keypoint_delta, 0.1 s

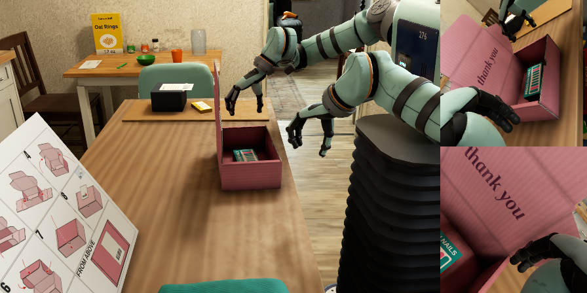R 63 382 1047, 0 100 0, -98 0 -18, 64, tips 13 2 105, 18 79 106, 3 79 105. L 176 354 745, -4 100 4, 72 5 -69, 44, tips 13 -11 104, 18 -68 105, 3 -68 105. Base. Camera 1363, -1 42 91, 100 2 0

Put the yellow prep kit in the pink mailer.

R482502548497501505507501501t500502500i500498500m500499500 L500500500503500497497500503t500500500i500500500m500501500 B500500500
